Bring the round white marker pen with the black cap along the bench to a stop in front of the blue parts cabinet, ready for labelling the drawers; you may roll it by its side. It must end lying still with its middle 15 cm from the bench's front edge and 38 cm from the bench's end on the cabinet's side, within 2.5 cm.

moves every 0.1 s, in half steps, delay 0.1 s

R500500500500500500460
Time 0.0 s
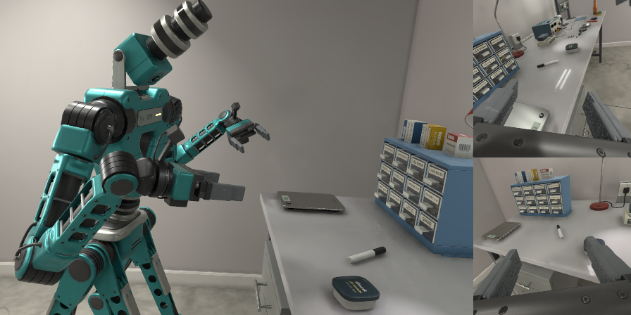C513 R499558437585519548550498413094e408602431 L520562583548523415417542464094e437596625

R518506509499500503460
R544512523496500506460
R569518533494498510460
R584524542491498513500
R590528545490500516500e577482475
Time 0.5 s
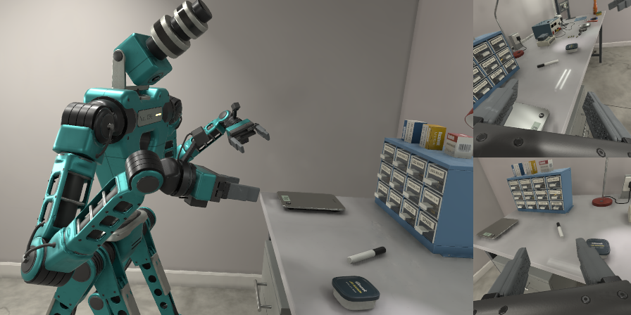C513 R511561442584525549551498414063e413601427 L520562583548523415417542464094e437596625

R593528546492500515500
R593528546492498515500
R592530545492498515500
R592530545492500515500
R593530546492500515500e591484528
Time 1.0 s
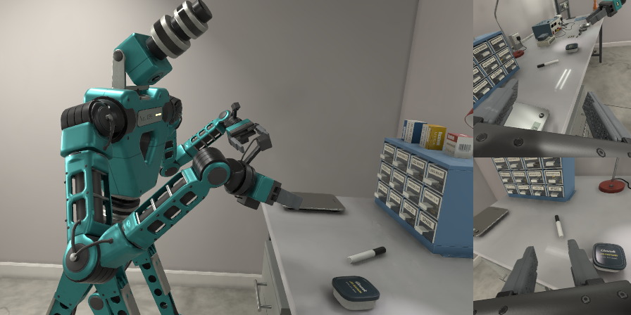C513 R536569455578541547552499415045e436595423 L520562583548523415417542464094e437596625

R591532547492498515500e590482535
R590534545492498515500e584476537
R590536545491500513500e580472542
R589536546491500513500e577466545
R589540546492498515500e576462548
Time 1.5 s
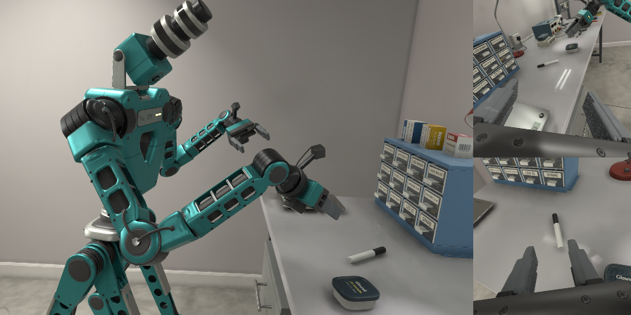C513 R559577466571554544553499415045e459589432 L520562583548523415417542464094e437596625

R589542546492498515500e574456553
R586548545489500514500
R582552543491500513500
R568554536493498512500
R549552528494498510500
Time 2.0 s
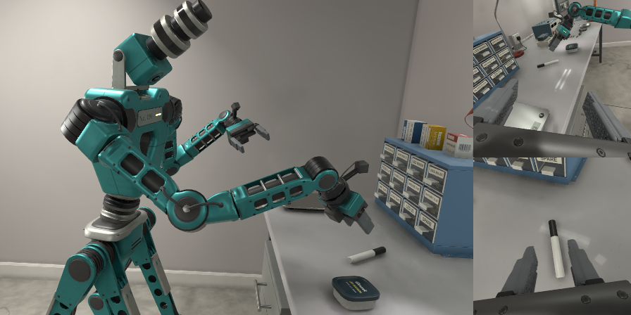C513 R585592478561568540555500416045e479576446 L520562583548523415417542464094e437596625

R526538517495500507500
R510516506
hold
R499502503
R499502503
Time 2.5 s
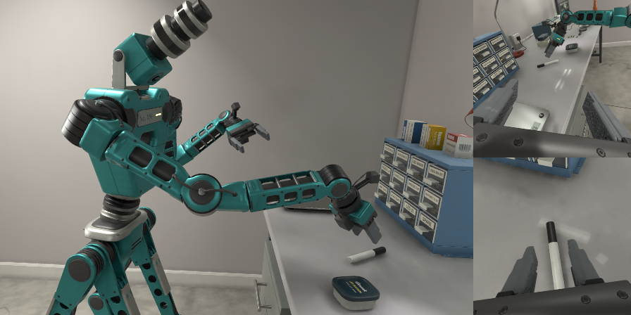C513 R590598481558572538555500417045e485569453 L520562583548523415417542464094e437596625

R504518505498500505500
R511544508493500512500
R513554509493500512500
R513548509
R510536506
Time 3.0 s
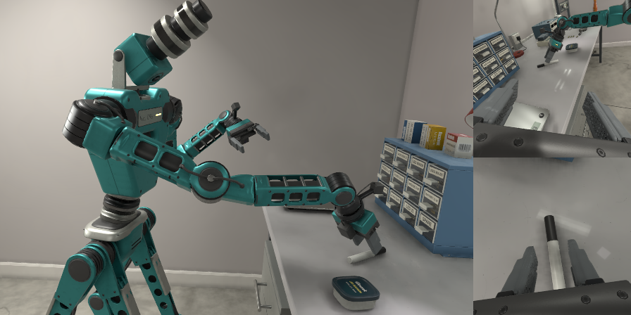C513 R591606483553577535555500417045e489563459 L520562583548523415417542464094e437596625

R506522504
R503510501
R502502499498502501500
R500502500
R501500502500500500468
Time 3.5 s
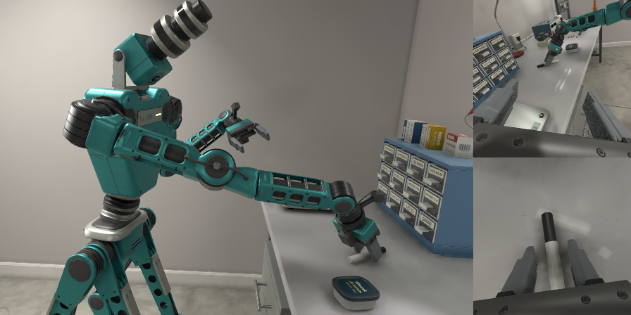C513 R593611484553578535555500416045e491557464 L520562583548523415417542464094e437596625

hold
hold
hold
hold
hold
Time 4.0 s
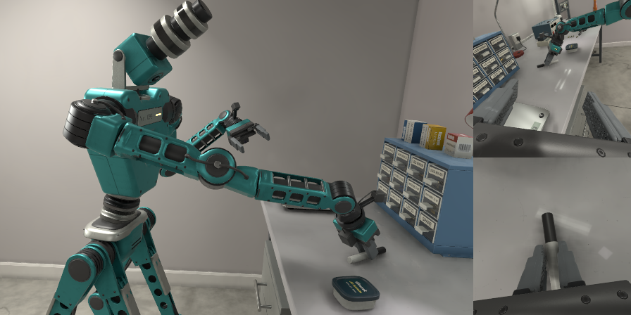C513 R593611484553578535555500416017e491557464 L520562583548523415417542464094e437596625

hold
hold
R499488498
R499478498
R499484498
hold
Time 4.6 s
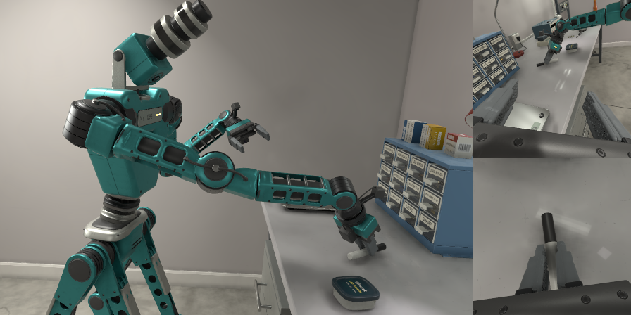C513 R593608484553578535555500416016e491558463 L520562583548523415417542464094e437596625

hold
hold
R488498521
R473496546
R460496565
R455496577e473558508
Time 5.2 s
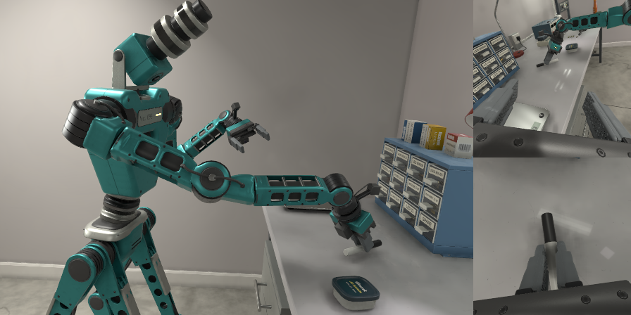C513 R591608487553578535555500416016e488565461 L520562583548523415417542464094e437596625

R453498582e476550518
R455500581
R454506580e485528510
R455510577e486520509
R464514559e492512506
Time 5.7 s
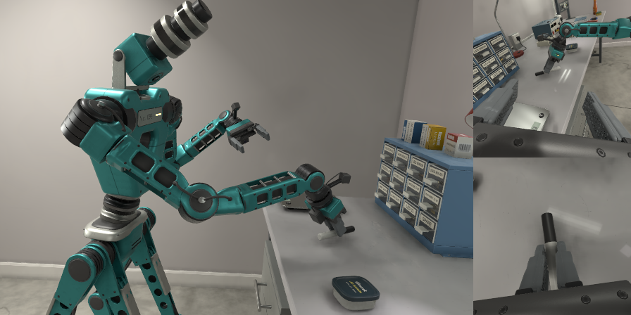C513 R578608510553578534554500416016e482578464 L520562583548523415416542464094e437596625

R477514540500498500500e497504499
R489514519
R498510505
R500506500
hold
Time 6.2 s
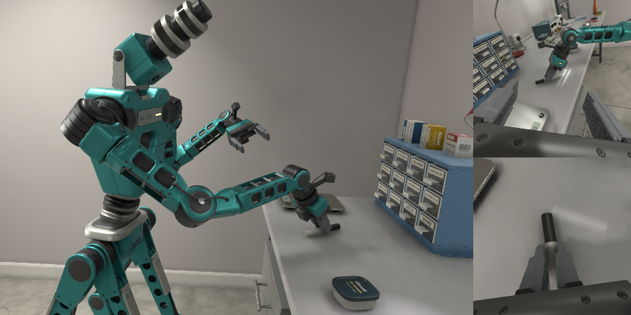C513 R572611520553578535555500417016e480580464 L520562583548523415417542464094e437596625

hold
R502502499500500500529
hold
hold
R500500500
hold
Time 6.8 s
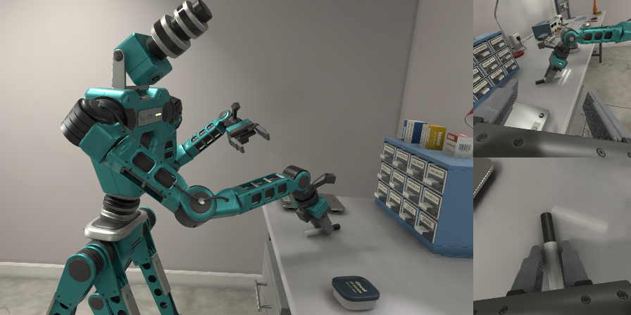C513 R572612520553578535555500417030e480580464 L520562583548523415417542464094e437596625

hold
hold
hold
R496486497
R493458495503500496500
R489434492505500493500
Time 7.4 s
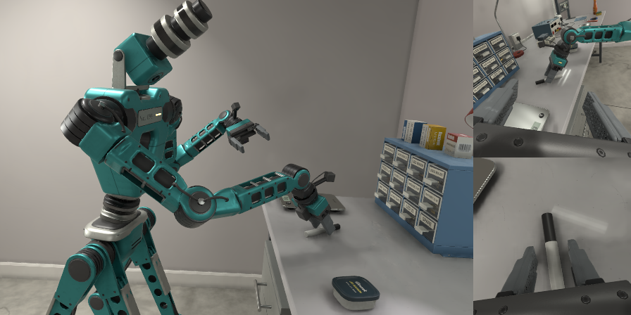C513 R572610520553578535555500417045e480580464 L520562583548523415417542464094e437596625

R481420489505500491500
R478424486505500491500
R481440487505500493500
R487464491505500496500
R494486496
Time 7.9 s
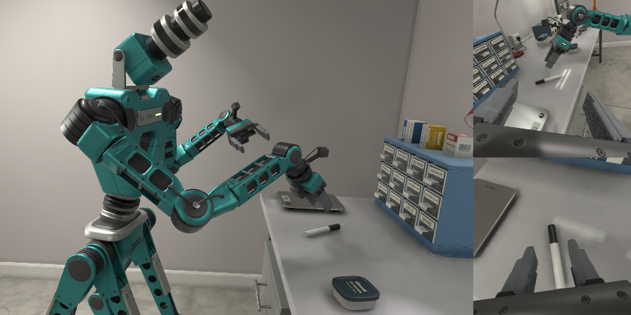C513 R567590516559571538555500416045e479580456 L520562583548523415417542464094e437596625

hold
hold
hold
hold
hold
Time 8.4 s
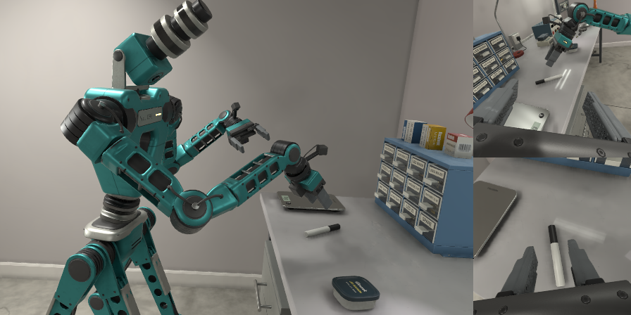C513 R566590516559571539555500416045e479580455 L520562583548523415417542464094e437596625

hold
hold
hold
hold
hold
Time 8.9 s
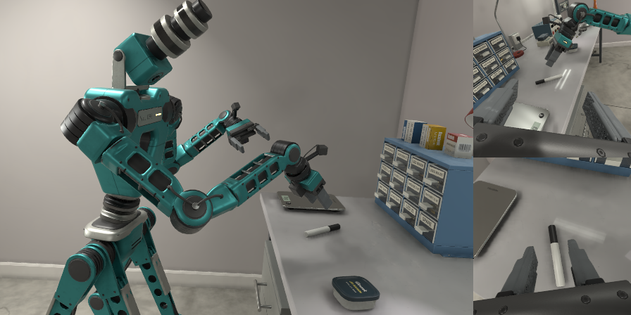C513 R566590516559571539555500416045e479580455 L520562583548523415417542464094e437596625

done
